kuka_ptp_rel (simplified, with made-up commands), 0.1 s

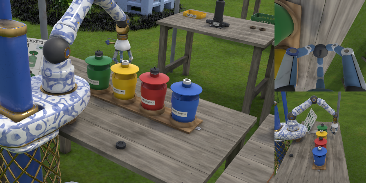R joints -14 49 -10 83 10 48 16, 603 67 122, 1 -1 -100, 97 -26 1, 36, tips 0 -25 146, 23 13 146, -23 13 146. Torso joints 583. Base. Camera -896 -1062 875, 74 50 -44, 58 -82 4

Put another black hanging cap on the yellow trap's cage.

PTP_REL {A1 0.36, A2 -3.31, A3 -0.31, A4 2.40, A5 -0.45, A6 0.89, A7 -0.62}
GRIP(21.2)
